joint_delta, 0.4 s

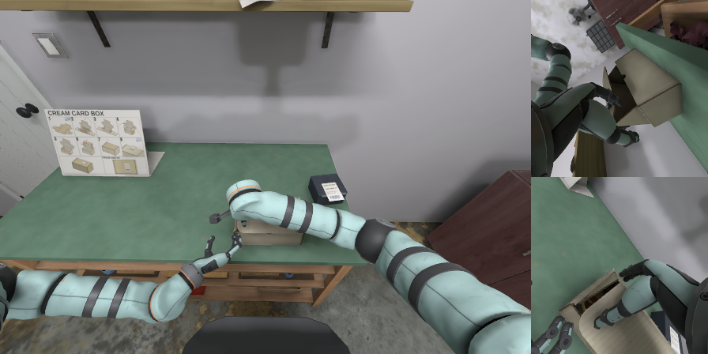R joints 54 11 -60 96 53 -109 102, 439 78 979, 1 0 -100, 98 19 1, 81, tips 14 -6 105, 18 88 105, 3 88 105. L joints 35 59 -94 121 -57 -62 62, 365 133 940, 98 0 -22, -3 99 -13, 57, tips 12 -6 104, 18 -69 106, 6 -82 102. Torso joints 354. Base. Head 1 44. Camera 90 3 1487, 70 1 -72, 1 -100 0

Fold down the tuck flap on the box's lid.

R499502499502495503499498t498503501i500501500m500500500 L584627475519419678698491t500497501i500500500m498513504 T499 B500500500
